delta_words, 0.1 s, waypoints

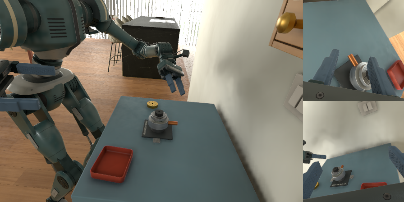R -214 162 354, 98 7 19, 17 19 -97, 110. L 120 295 667, 27 55 -79, -73 -42 -54, 48. Base. Camera 431, 3 46 89, 100 -6 0

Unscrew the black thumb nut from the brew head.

R right 0 L left 11 down 2 near 12 tipaway 8 ccw 2 tipleft 5 close 2 B500500500
